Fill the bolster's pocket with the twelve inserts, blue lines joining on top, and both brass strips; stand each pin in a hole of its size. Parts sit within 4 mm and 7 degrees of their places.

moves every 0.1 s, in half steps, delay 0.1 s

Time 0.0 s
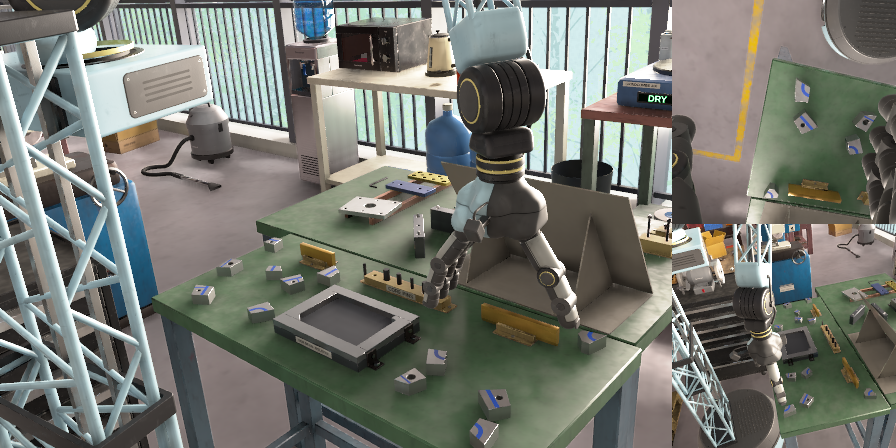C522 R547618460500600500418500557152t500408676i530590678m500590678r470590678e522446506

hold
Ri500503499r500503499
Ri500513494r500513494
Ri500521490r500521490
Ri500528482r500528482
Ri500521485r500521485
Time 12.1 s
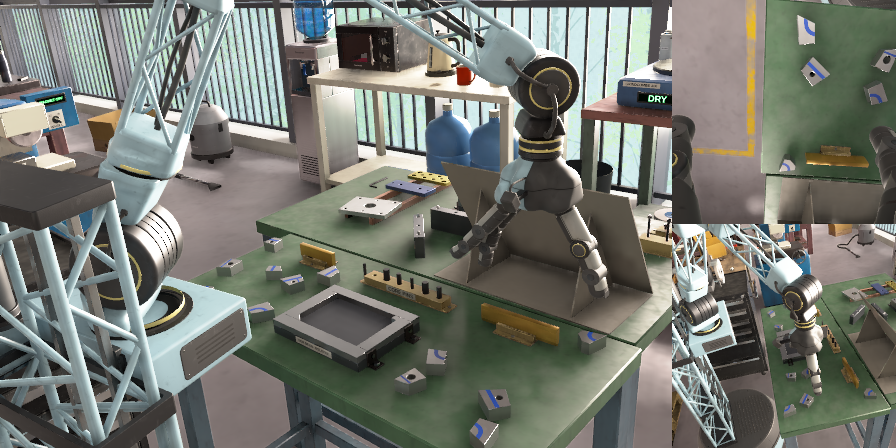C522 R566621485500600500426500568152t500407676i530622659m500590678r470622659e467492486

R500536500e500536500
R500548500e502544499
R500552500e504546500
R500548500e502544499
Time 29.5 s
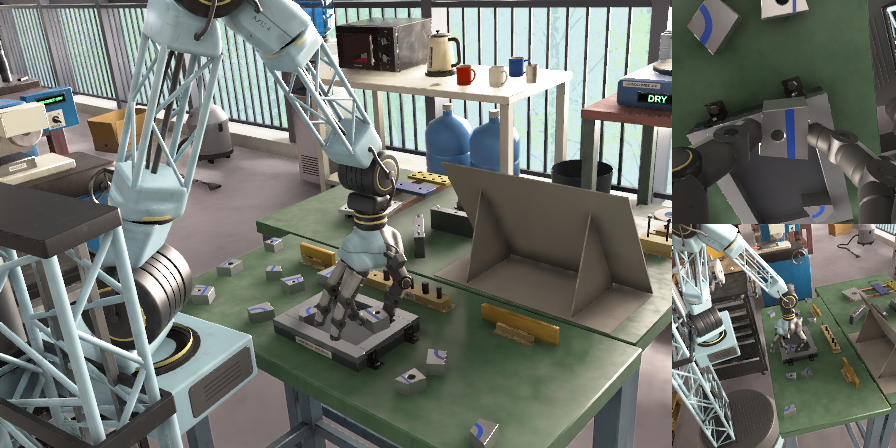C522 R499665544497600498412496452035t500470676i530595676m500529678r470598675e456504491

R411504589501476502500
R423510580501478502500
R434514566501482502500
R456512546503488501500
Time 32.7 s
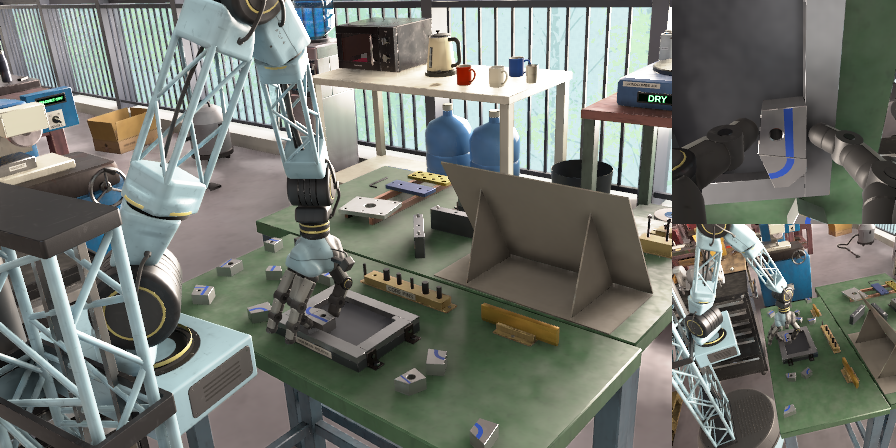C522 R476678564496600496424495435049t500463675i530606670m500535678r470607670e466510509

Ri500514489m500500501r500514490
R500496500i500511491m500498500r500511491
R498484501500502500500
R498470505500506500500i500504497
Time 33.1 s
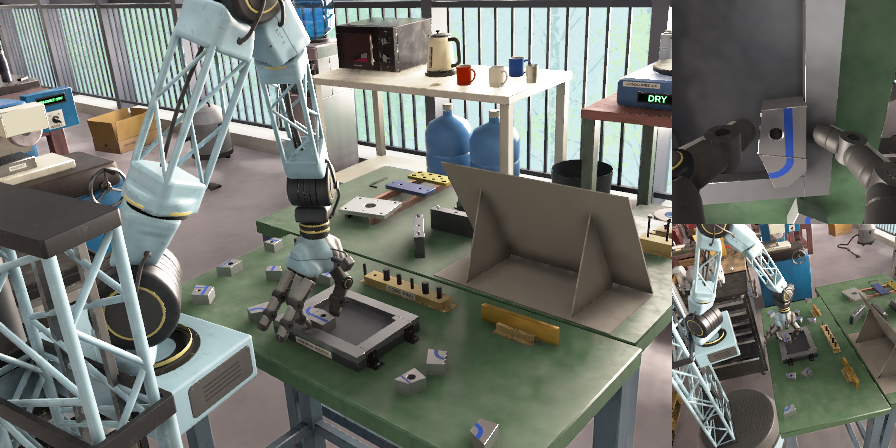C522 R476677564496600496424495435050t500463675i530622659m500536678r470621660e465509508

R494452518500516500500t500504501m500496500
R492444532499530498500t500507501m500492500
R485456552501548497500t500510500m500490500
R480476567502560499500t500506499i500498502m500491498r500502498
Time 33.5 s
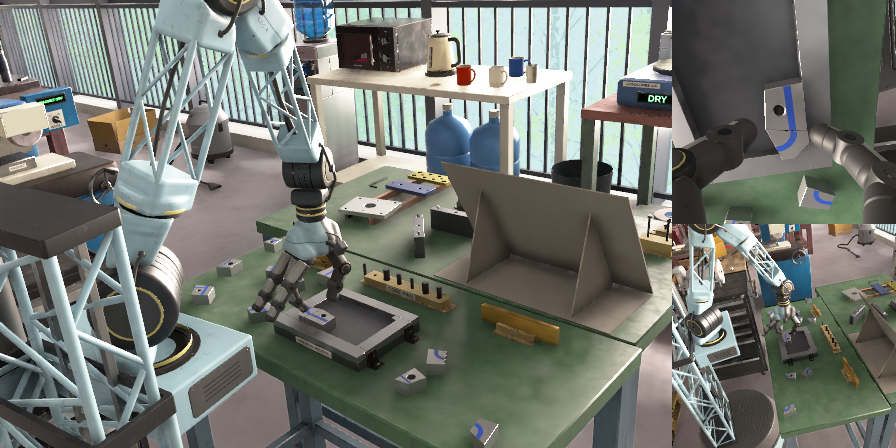C522 R475667569497600497414496450041t500467676i530625657m500531678r470621660e455505507

R482492572502566499500t500501500i500501500m500499500r500504497
R482498570502566499500t500502500m500499500
R480500571502566499500t500505499i500499501m500493499r500503497
R480500571501566497500t500500501i500499500m500501500r500502498
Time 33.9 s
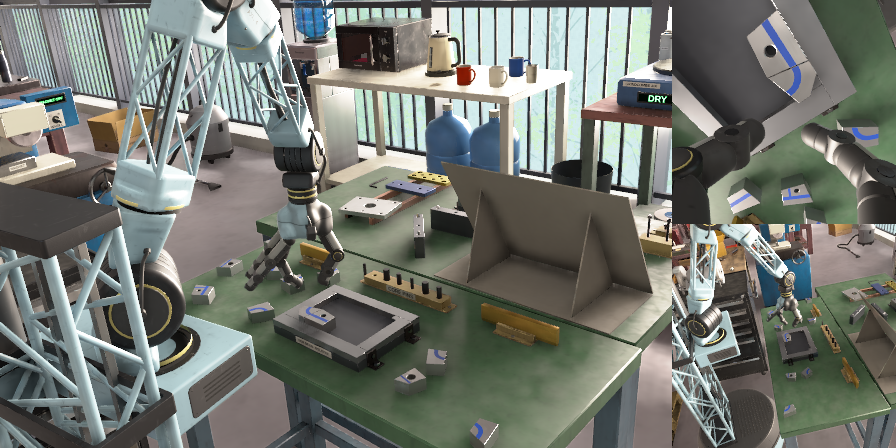C522 R470665584497600500400497497032t500471676i530625657m500526678r470623658e453506516

R478500572501568497500t500501500m500500501
R479500574501568497500i500503498
R479502574499568498500i500503497
R479508574499568498500i500505496
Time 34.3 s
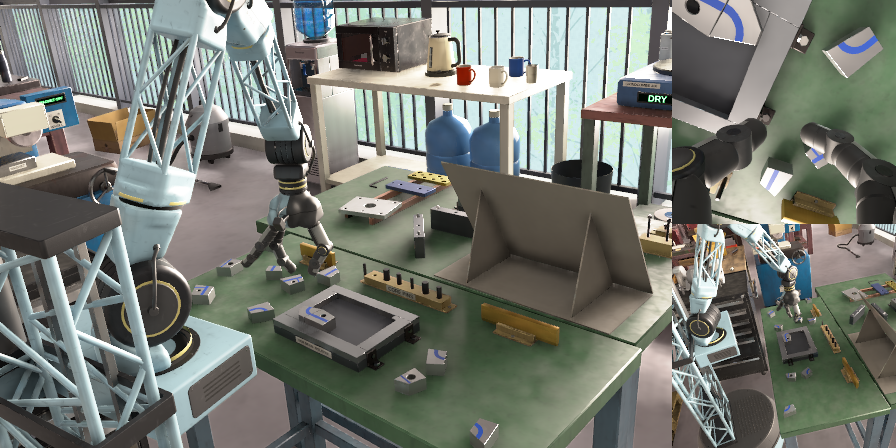C522 R465665600499600500412499548030t500472676i530622659m500525678r470624657e451508529

R478514572501568497500i500502498
R482524566501562497500
R484534556500552500500
R488530540500536500500
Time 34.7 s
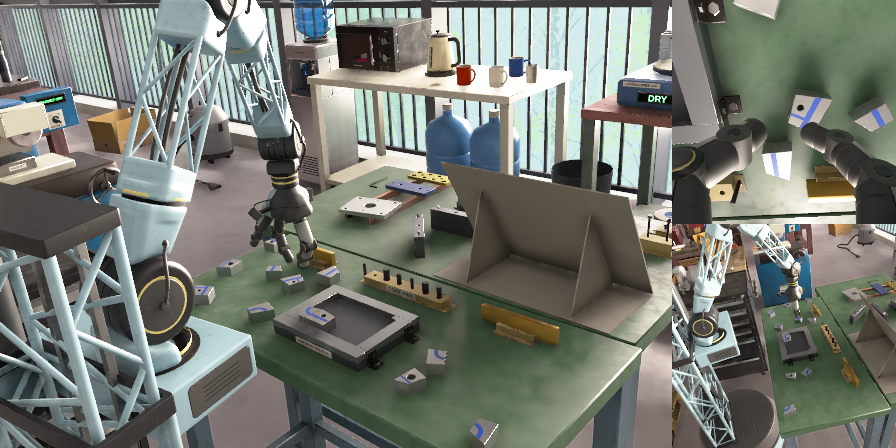C522 R460669616500600500445500583030t500472676i530625657m500525678r470625657e449514543

R494518522502522499500
R497508508502510499500
hold
hold
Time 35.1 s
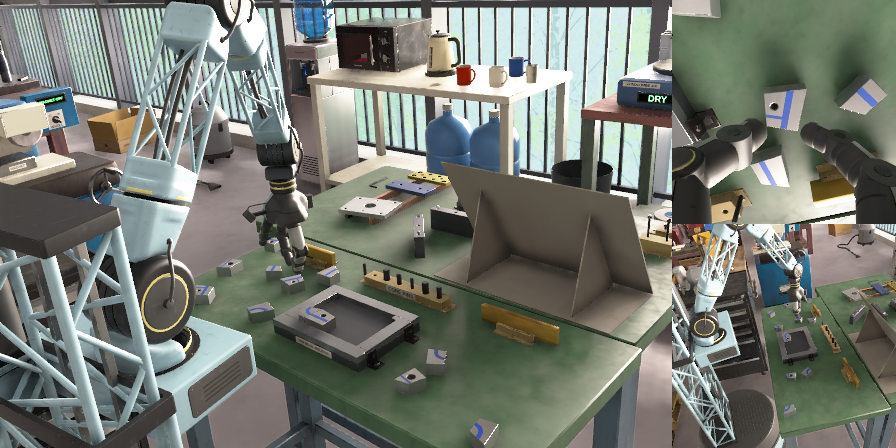C522 R459673620500600500458500591030t500472676i530625657m500525678r470625657e448515547

R500498500
hold
hold
R500508500500502500500
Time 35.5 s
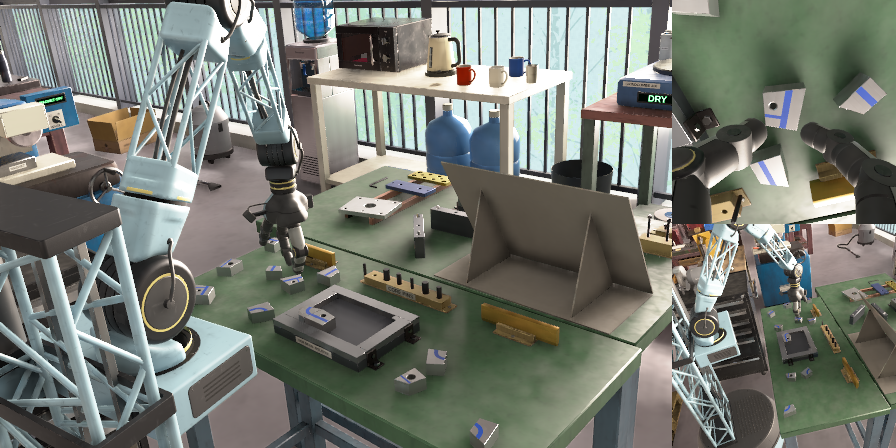C522 R459673620500600500458500591030t500472676i530625657m500525678r470625657e448515547

R499518503
R499526503
R500530500t500501500m500497499
R499524498t500505500m500494499
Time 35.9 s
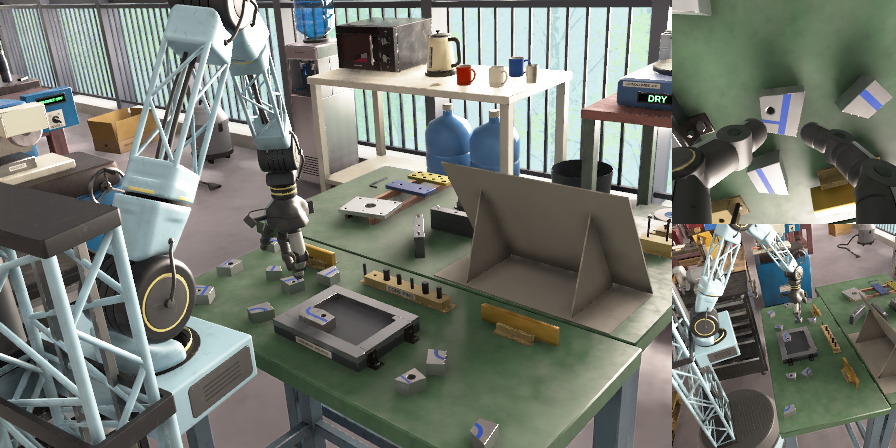C522 R459678620500600500459500591029t500472676i530625657m500525678r470625657e450518551

R500512500m500494500
R500504500
Rt500505500m500496500
Rt500504500m500495500
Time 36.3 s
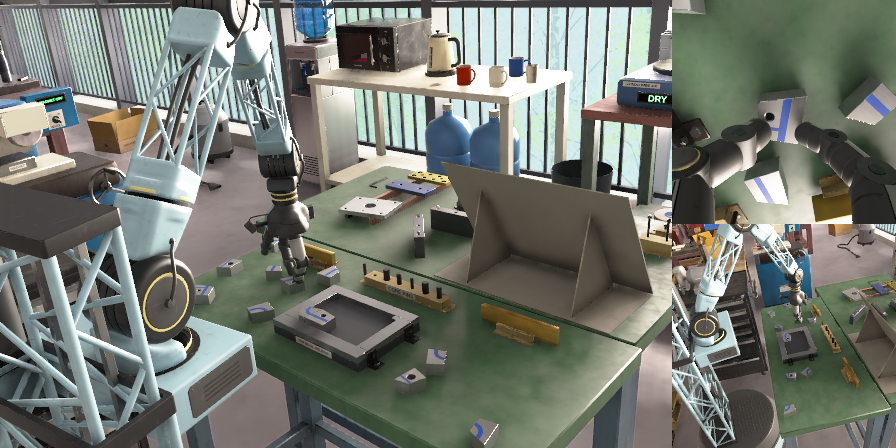C522 R459680621500600500459500591017t500478676i530625657m500519678r470625657e450519552

Rt500504500m500495500
Rt500501500m500499500
Rt500509497i500497503m500486494r500497503
Rt500517493i500493506m500474487r500493506
Rt500524489m500464481
R499500498i500492506r500492506
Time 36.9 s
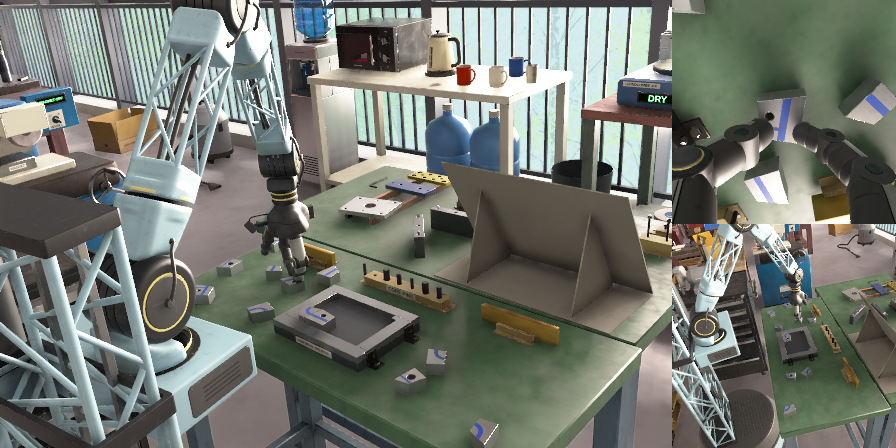C522 R459680621500600500459500591016t500479676i530621660m500518679r470621660e450518552

R501490497i500492506r500492506
R501474493i500492506r500492506
R509450479500494500500i500492505r500492505
R517430458500486500500i500492505r500492505
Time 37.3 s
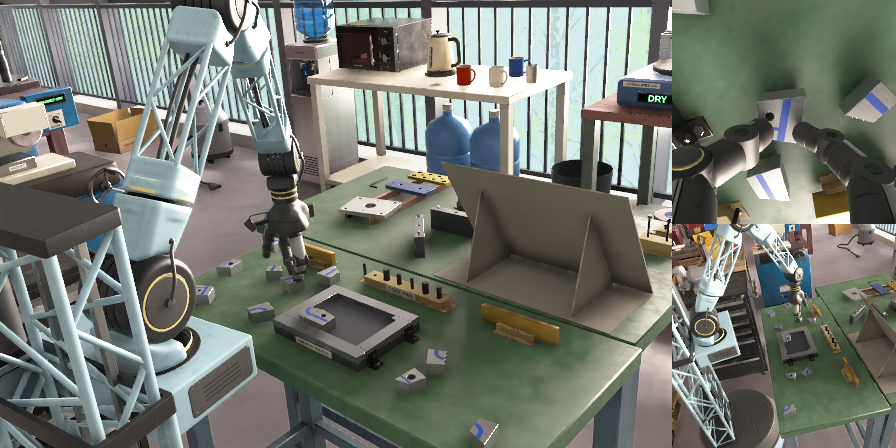C522 R459676619500600500458500591016t500479676i530612667m500518679r470612667e449515547

R530428431502478499500i500492505r500492505
R539438412502470499500i500492505r500492505
R542464398500466500500i500492505r500492504
R545488395500464500500
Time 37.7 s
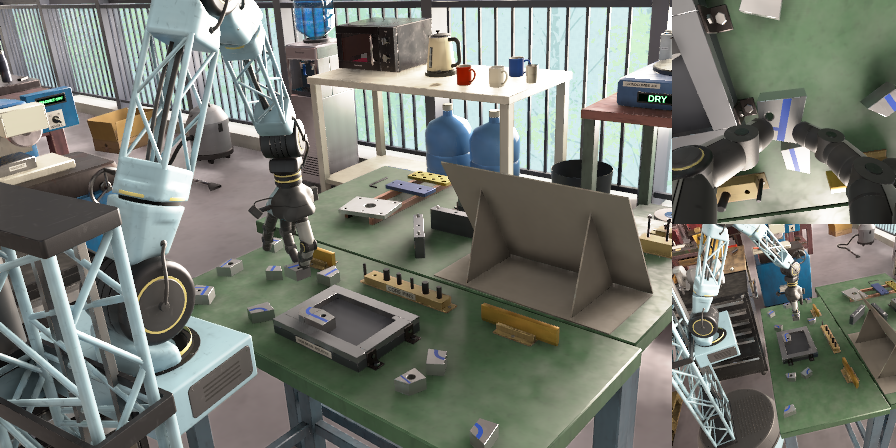C522 R466663604501600502442499581016t500479676i530603673m500518679r470603673e446506527

R542504402499468498500
R536510416499474498500i500499500r500496502
R524510442497480499500
R516506465498488501500
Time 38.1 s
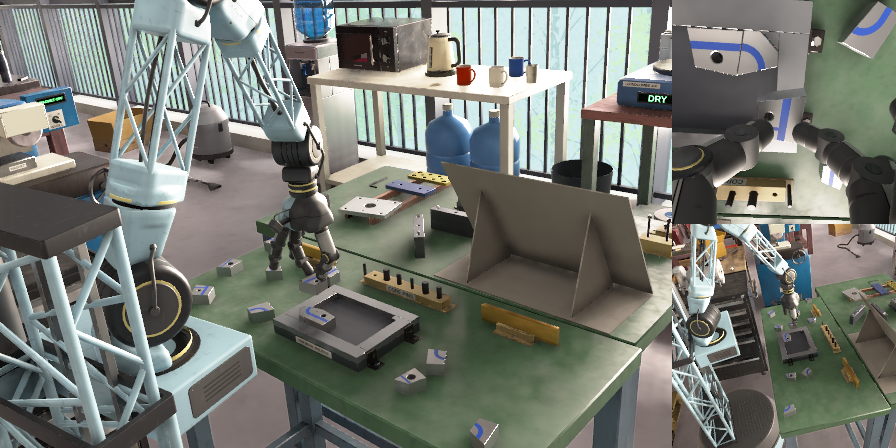C522 R475664584501600503425499566016t500478676i530598675m500518679r470597675e446504517

R506500484i500498501
hold
R500498500497500499500
hold
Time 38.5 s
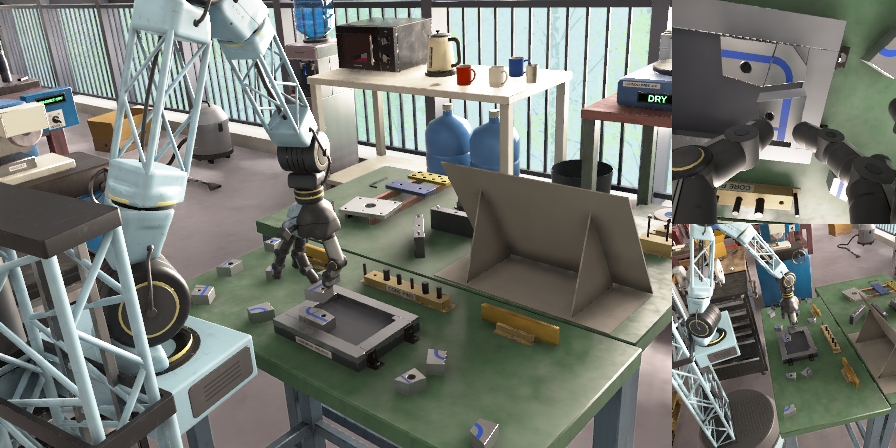C522 R477665581501600502422500563016t500478676i530597676m500518679r470595677e446504516

R500498500
hold
R500506500
R503516501503498501500
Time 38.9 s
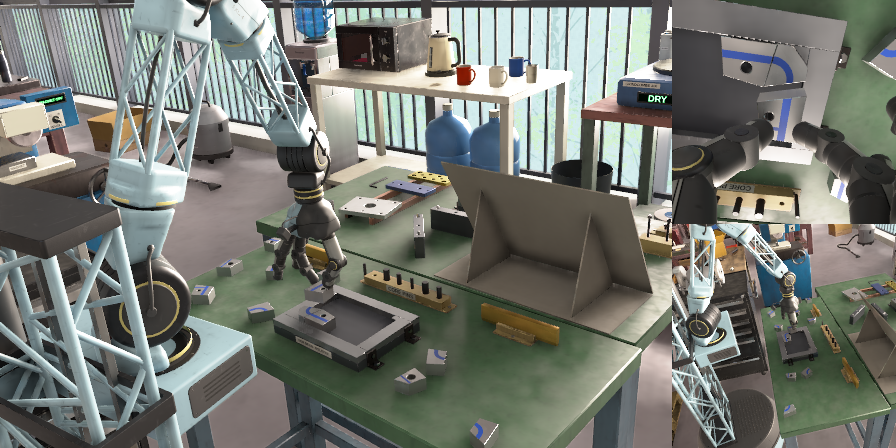C522 R477665581502600501422500563016t500478676i530596676m500518679r470595677e447504517

R502528499
R499538498500500500500
R494534500
R494522500
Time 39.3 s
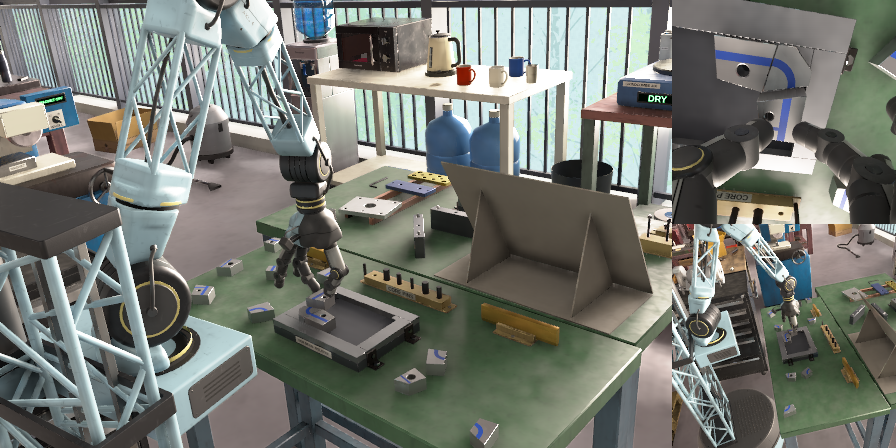C522 R477673581501600502422499563016t500478676i530596676m500518679r470595677e452507522

R493508499
R496500500
hold
hold
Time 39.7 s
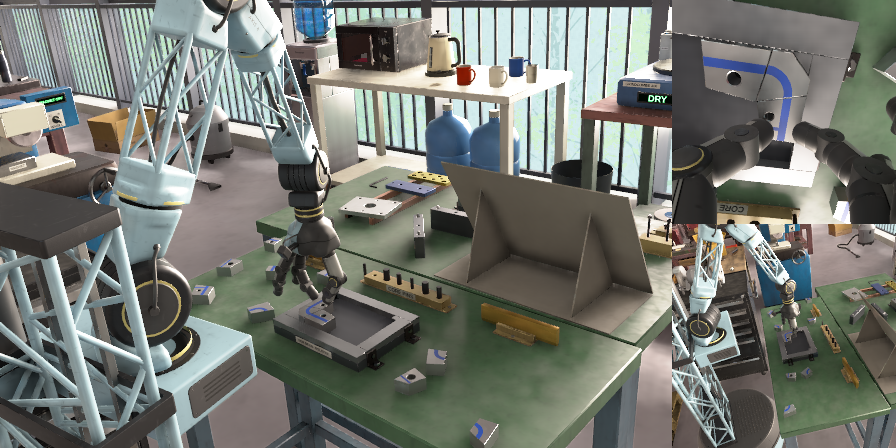C522 R476675581501600502422500562016t500478676i530596676m500518679r470595677e452507523

R498502501t500522490i500502499m500467482r500502499
Rt500514494i500512493m500479490r500513493
Rt500503498i500521487m500495497r500523486
Rt500499500i500520487m500503500r500520488
Rt500499500i500517488r500516489
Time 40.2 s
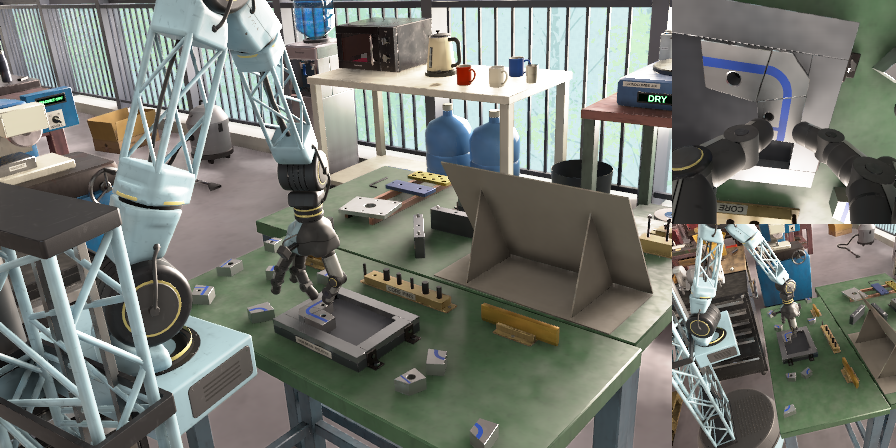C522 R476675581501600502422500562016t500478676i530610668m500518678r470610668e452507523

R499500498i500512491m500504500r500511491
Rm500502500
R500500500
R498492501
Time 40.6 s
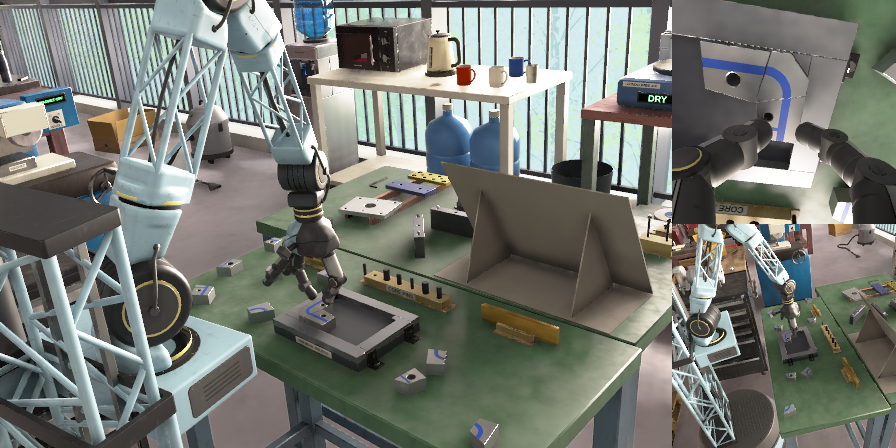C522 R475675580501600502422500563020t500477676i530624658m500521678r470623658e452507523

R497478503500498500500r500501499
R490464513500490500500t500496500m500503500
R476456530500476500500t500493500i500502498m500507500
R458462550500462500500t500493500m500507500
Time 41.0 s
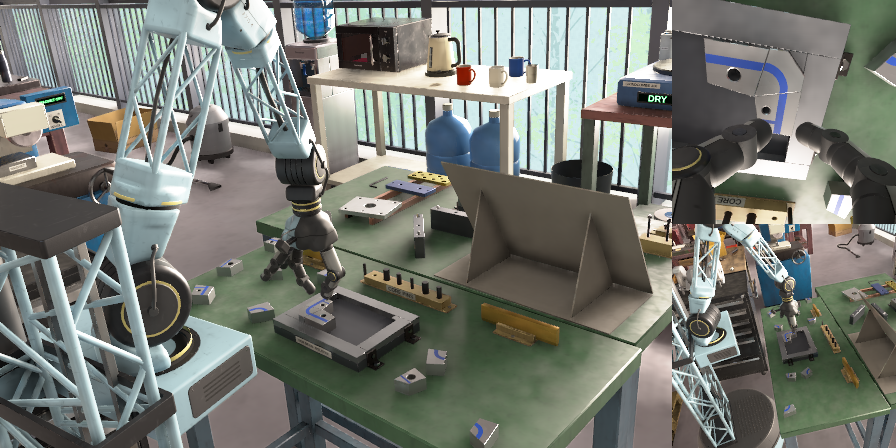C522 R474669583501600502419500558023t500476676i530623658m500522678r470624657e448505519

R439480571498446501500
R428494588498434501500m500503500
R420500598501428502500
R416498600501426502500
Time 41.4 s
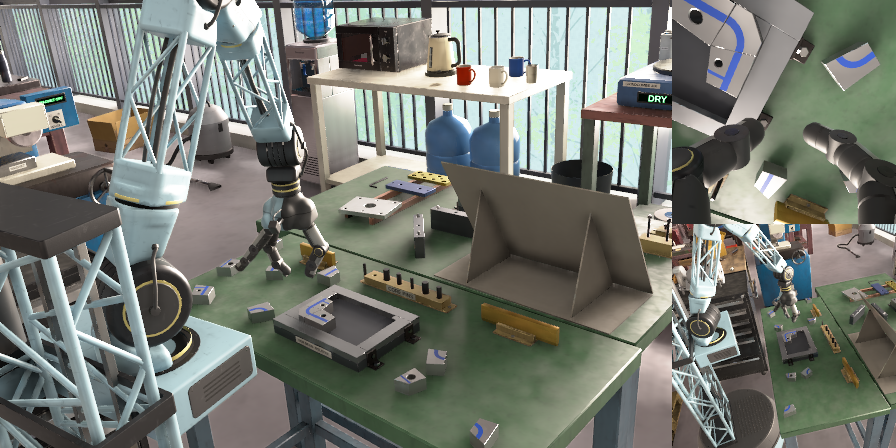C522 R460665599500600501402500518035t500470676i530623659m500528678r470624657e449507527

R416500600500424500500
R417500602500424500500
R416500600500424500500
R416502600501426502500
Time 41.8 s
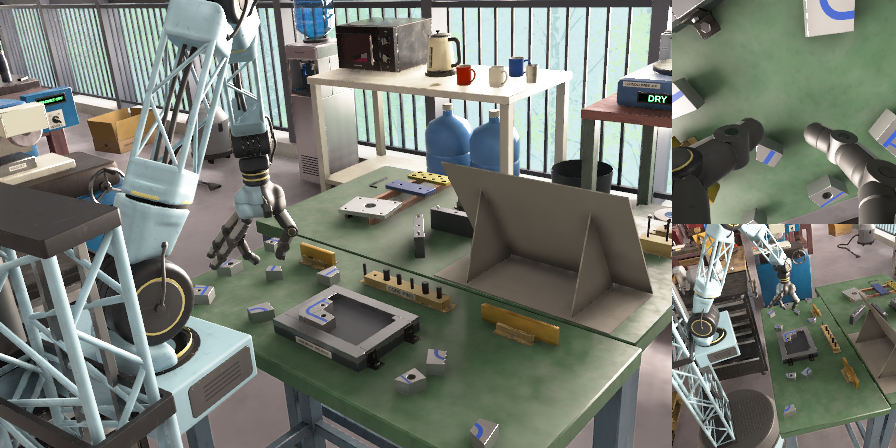C522 R441665620500600500408500461036t500470676i530623659m500529678r470624657e454515542

R416510600503426501500
R422520593502430499500
R432530580502440499500
R446534563502454499500e513558568
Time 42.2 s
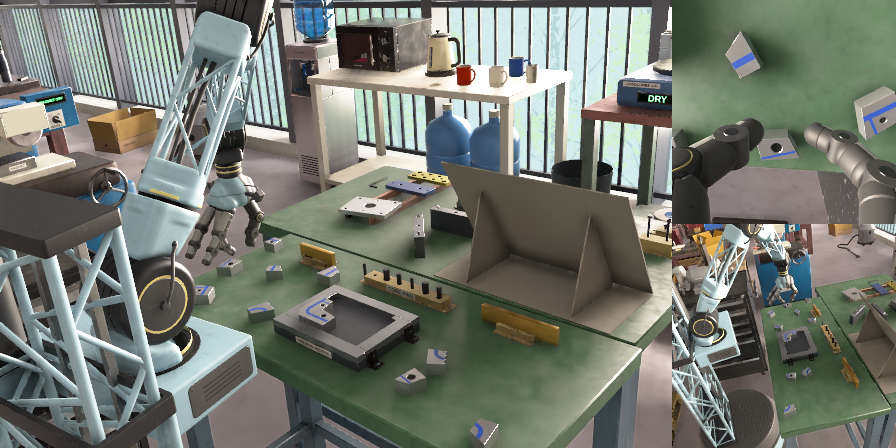C522 R424667639500600500438500422036t500470676i530623659m500529678r470624657e457524556

R467526540502470499500e510542546
R482514520503484501500e503520523
R492504508503494501500
hold
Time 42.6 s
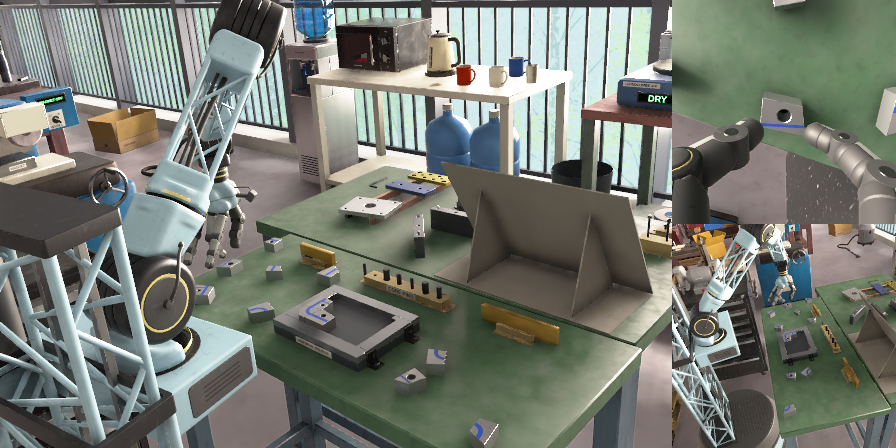C522 R415672649500600500461500408036t500470676i530623659m500529678r470624657e459534567

hold
hold
hold
R502510495500498500500
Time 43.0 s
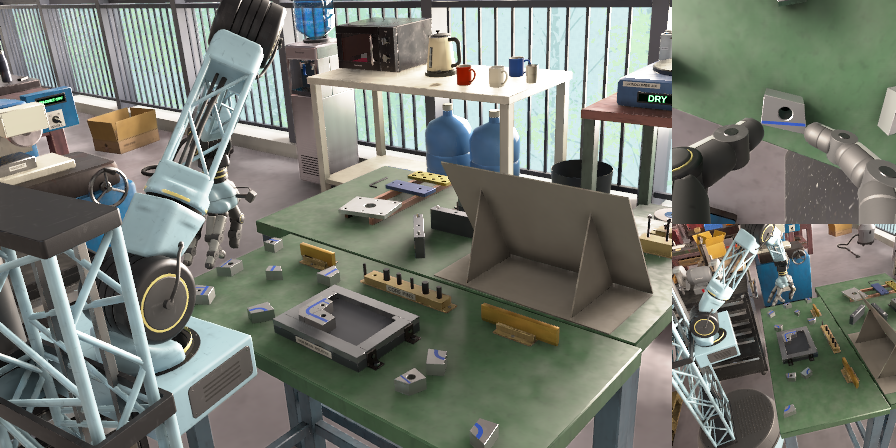C522 R415673649500600501460501408036t500470676i530623659m500529678r470624657e459534567

R505520491500496500500
R506528493
R503532497t500502500i500502498m500498500
R500526500t500506500m500495500
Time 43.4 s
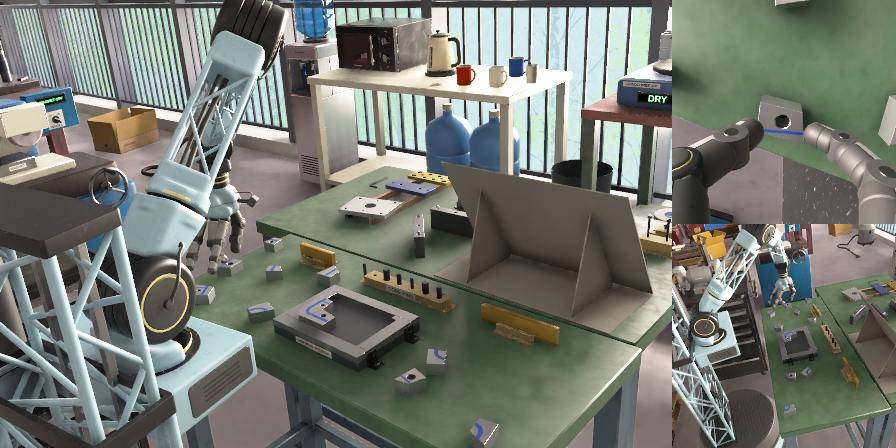C522 R416677648500600501462500407036t500470676i530623659m500529678r470624657e460536569

R500514500
R500504500t500506500m500495500
Rt500505500m500495500
Rt500506500m500495500
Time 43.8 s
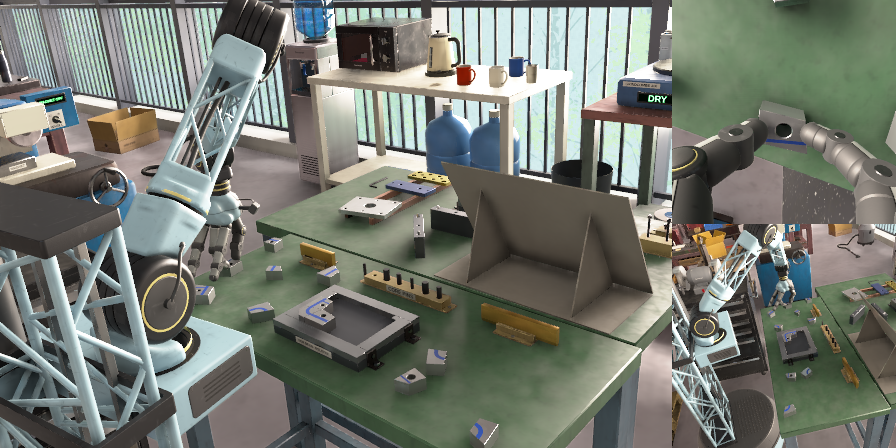C522 R416680648500600501462501407027t500475676i530622659m500525678r470624657e460536570

Rt500505500m500494500
Rt500501500m500494500
Rm500493499
Rm500492499
hold
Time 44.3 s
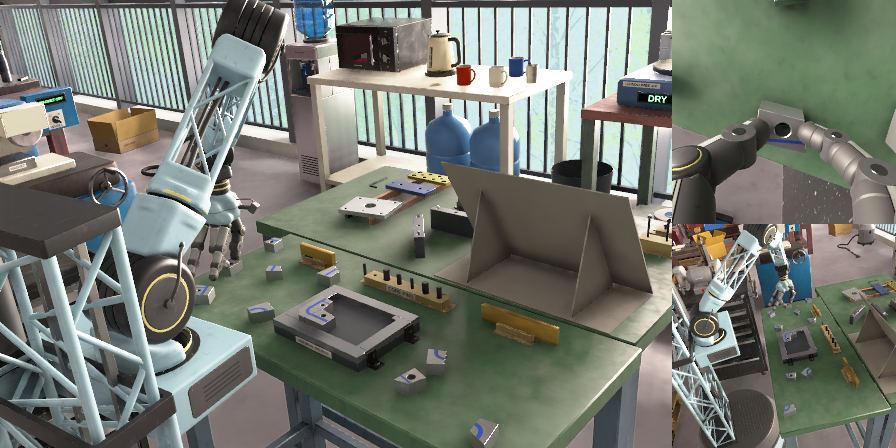C522 R416680648500600501462501407024t500475677i530622660m500522679r470624657e460536570

Rt500511496i500501499m500485495r500497502
Rt500521492i500498502m500473488r500494505
Rt500528488i500494505m500463481r500493506
Ri500492506r500492506
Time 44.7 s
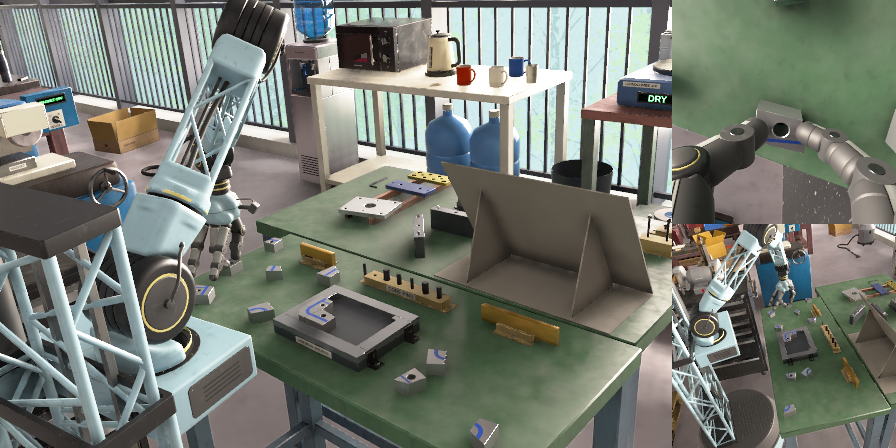C522 R416680648500600501462501407023t500474677i530620661m500521679r470621660e460536570

Ri500491506r500492506
Ri500494505r500492506
Ri500498501r500492505
R500500500i500501499r500492505
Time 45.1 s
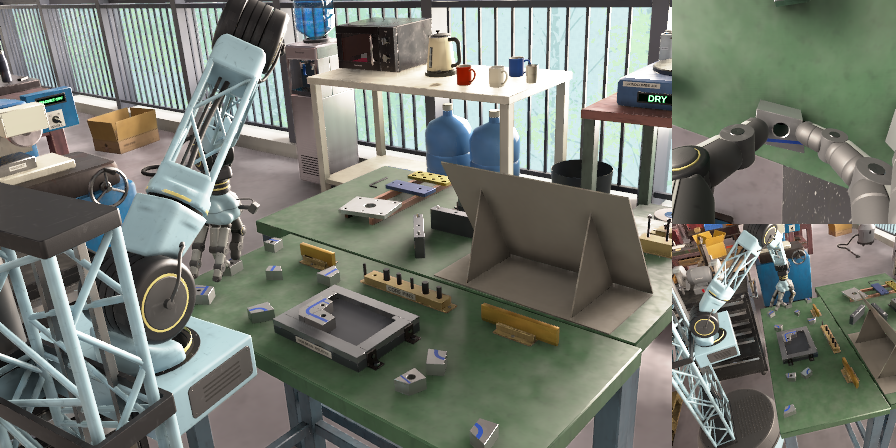C522 R416680648500600501462501407023t500474677i530608670m500521679r470612667e460536570

Ri500499501r500492505
Ri500495503r500492505
Ri500495503r500492504
Ri500498501r500492504
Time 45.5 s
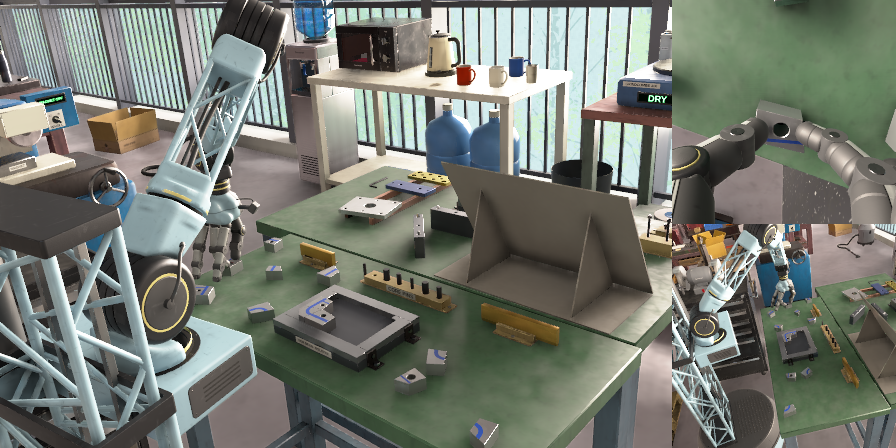C522 R416680648500600501462500407023t500474677i530607671m500521679r470604672e460537570

R502502499t500523491i500504497m500470485r500501500
R502504499t500509496i500513491m500488494r500513492
Rt500497498i500517487m500504498r500516490
Rt500494499i500517487m500508499r500516489
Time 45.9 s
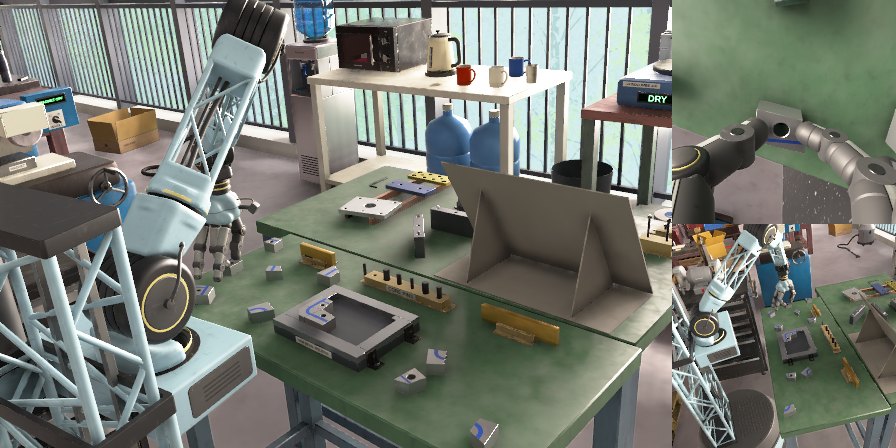C522 R416680648500600501462501407024t500475677i530611668m500522679r470605671e460537570

Rt500493500m500509500r500514490
R500502500t500493501m500507501
Rt500494500i500501499m500502500r500507495
Rr500505496
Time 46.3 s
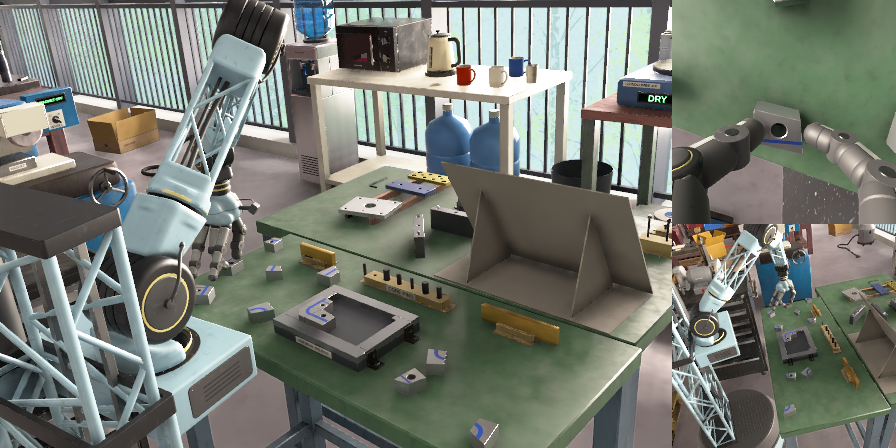C522 R416680648500600501462501407036t500470675i530625657m500530678r470621660e460537570

Rt500496500m500499500
R500500500t500497501r500501499
R500490500t500498501
R500476500
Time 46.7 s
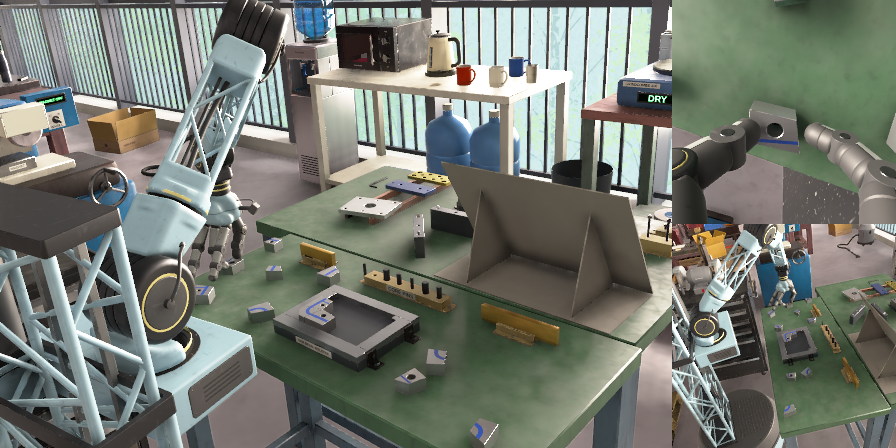C522 R416680648500600501462501407039t500467675i530625657m500529678r470625657e460536570

R502456499t500502500
R502442499t500503500
R500450500
R498466501
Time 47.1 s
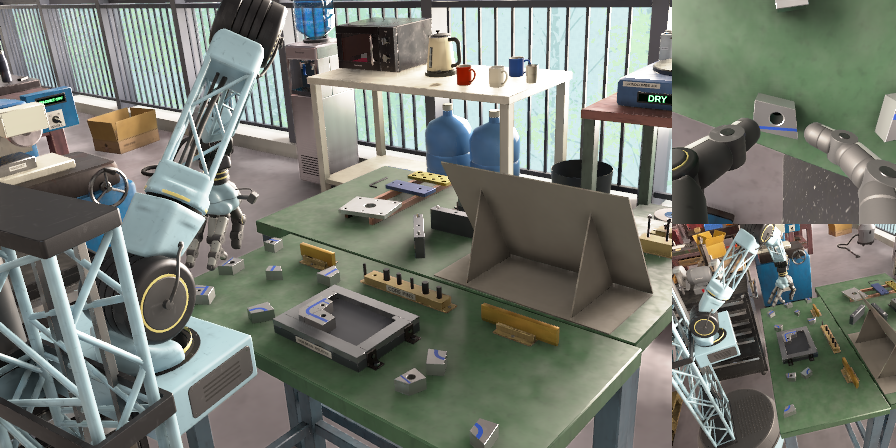C522 R416670648500600501462501407038t500467676i530625657m500529678r470624657e459531564

R500484500
hold
R499498498
hold
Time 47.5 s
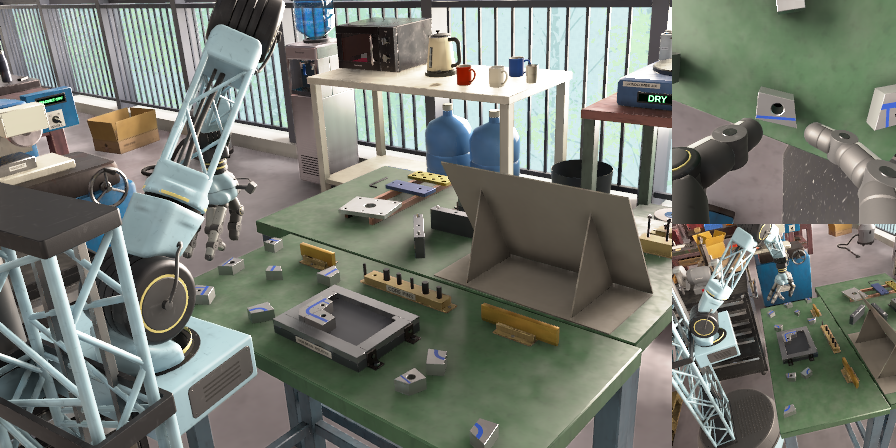C522 R416667648500600501462501407037t500469676i530625657m500529678r470624657e459531563

hold
hold
R505510507500496500500
R507520512
R504526509498498501500
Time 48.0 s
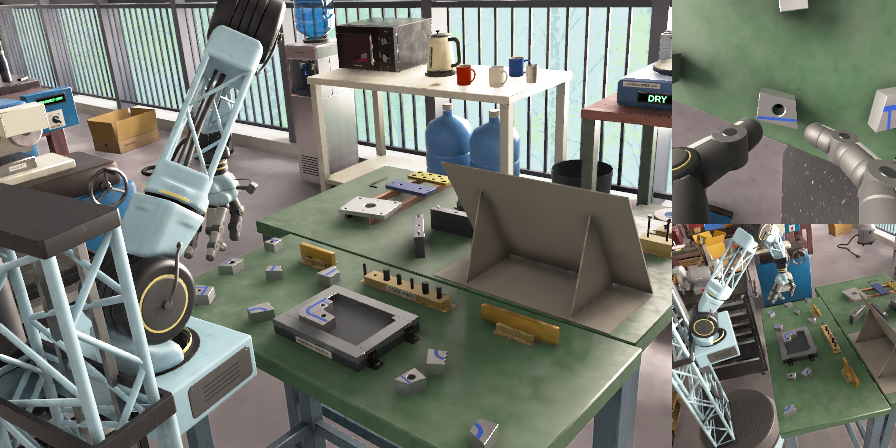C522 R417669649500600501464500407037t500469676i530625657m500529678r470624657e460532565

R502524504
R502516499
R502510499
hold
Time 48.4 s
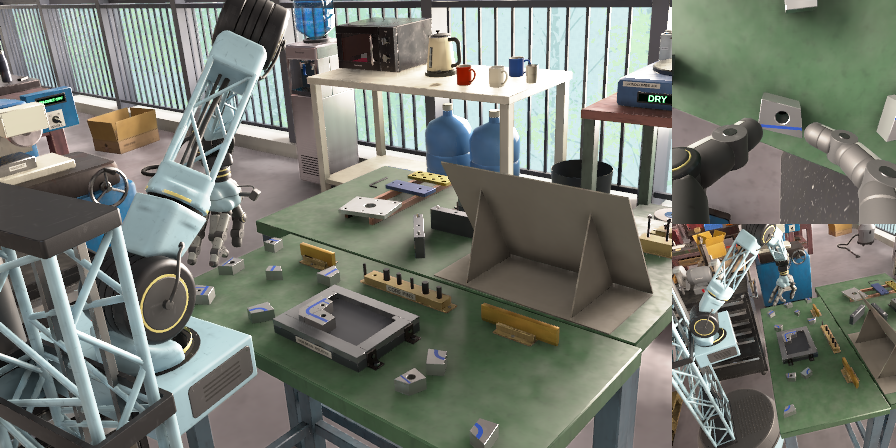C522 R417673649500600500464500407037t500469676i530625657m500529678r470624657e460534567

R498502501
hold
hold
R500508500502498499500
R500518500
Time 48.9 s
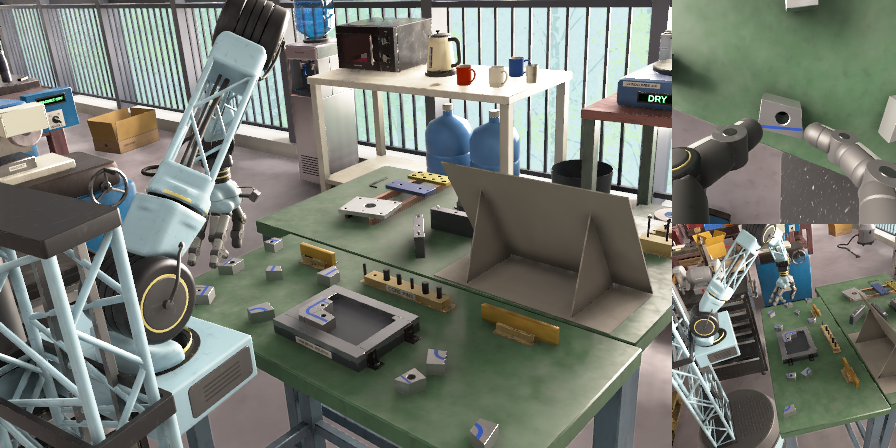C522 R417673650500600500464500407037t500469676i530625657m500529678r470624657e460535568

R500528500
R500532500t500502500m500498500
R500526500t500505500m500495500
R499514498
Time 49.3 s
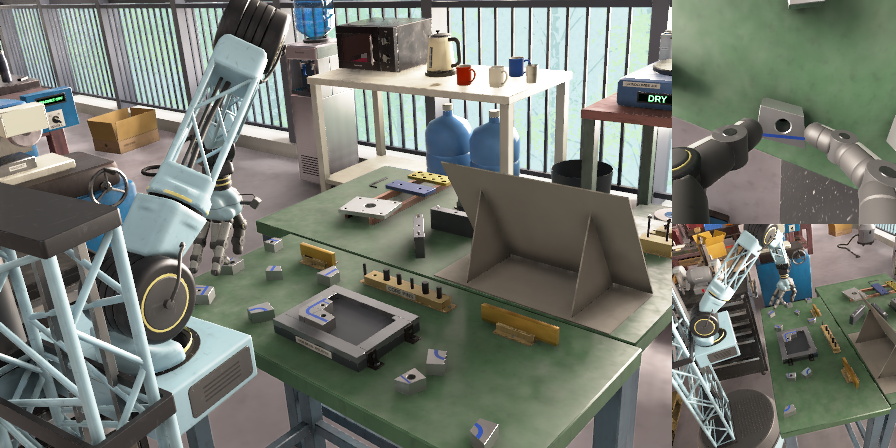C522 R417679650500600501465501406035t500469676i530625657m500528678r470624657e460538571

R501504497t500505500m500495500
R502502499t500505500m500501500
Rt500505500m500501500
Rt500505500
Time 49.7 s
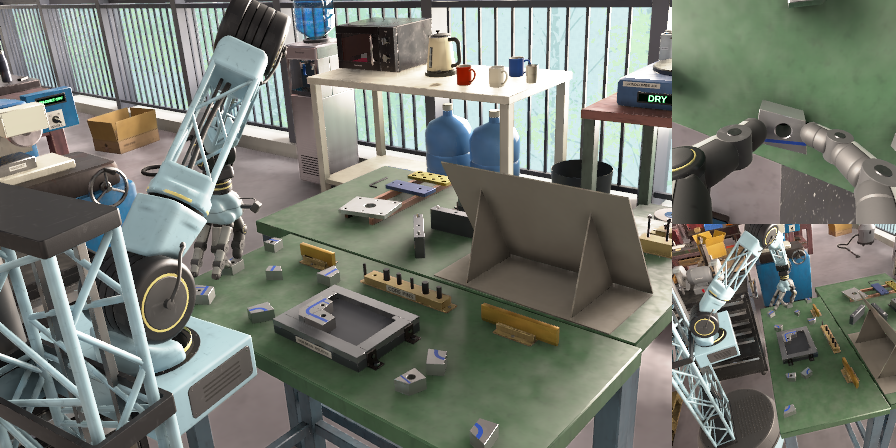C522 R417680650500600501465501406029t500474676i530625657m500526678r470624657e460538571

Rt500505500
Rt500506500
Rt500506500
Rt500506500
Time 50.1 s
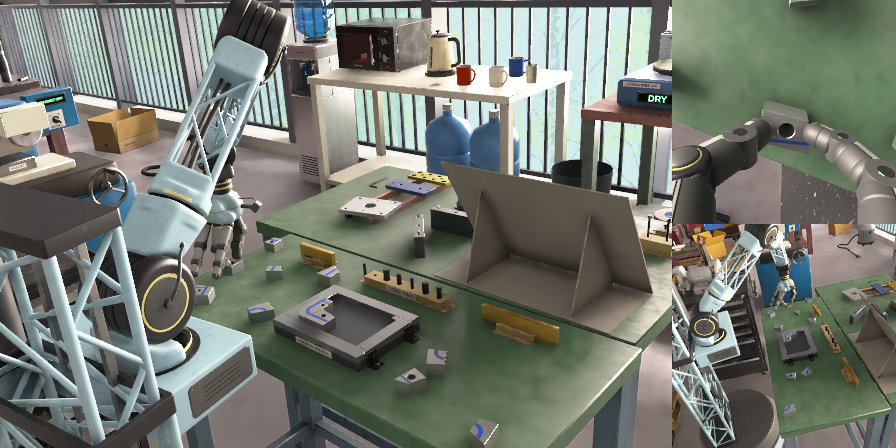C522 R417680650500600501465501406026t500479676i530625657m500528678r470624657e460538571

Rt500506500
Rt500505498i500499501m500491498r500499501
Rt500513494i500495504m500477492r500494505
Rt500521490i500493506m500465486r500493506
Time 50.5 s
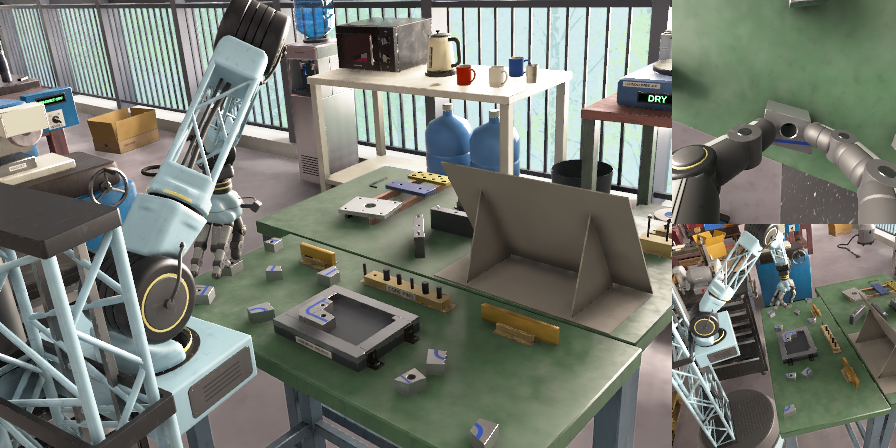C522 R417680650500600501465501406024t500480676i530624658m500528678r470623658e460538571

Rt500523489i500493506m500462484r500492506
Ri500492506r500492506
Ri500492506r500492506
R501502497i500492506r500492505
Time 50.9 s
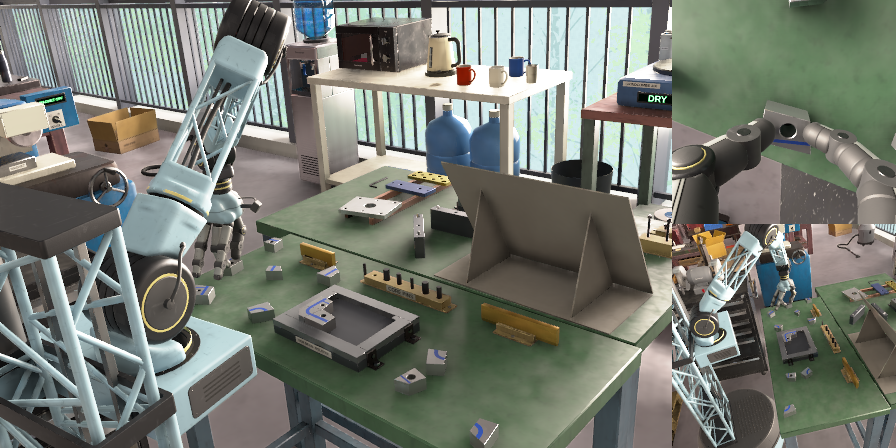C522 R417680650500600501465501406024t500480676i530616664m500528678r470615665e460538571

R503492497500502500500i500492505r500492505
R506478493500504500500i500492505r500492505
R515450479502514499500t500521490i500492505m500466485r500492505
R530430462502526499500t500523489i500492504m500463483r500492505
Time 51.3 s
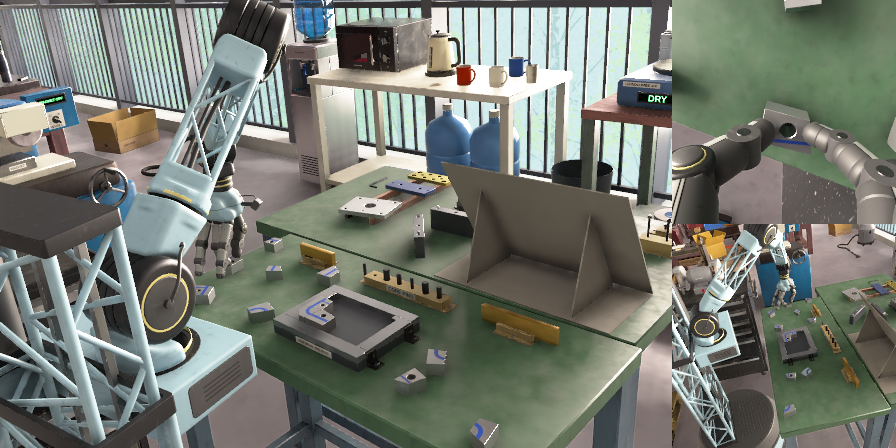C522 R419675648500600501460501408024t500480676i530605671m500527679r470604672e460534566

R548424439500540500500r500492504
R564438419498554501500i500496502
R574460407498564501500i500495502
R580482400498568501500i500495502r500497501
